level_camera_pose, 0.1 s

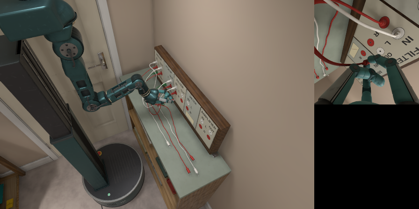R 61 843 727, 90 42 5, 41 -90 15, 21, tips 0 30 105, 10 6 150, -13 7 152. Base. Camera 1864, -2 77 64, 100 2 0
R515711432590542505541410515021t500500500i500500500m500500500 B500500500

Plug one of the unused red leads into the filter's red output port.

R518716433579557521553418522006t500500501i485491491m518490489
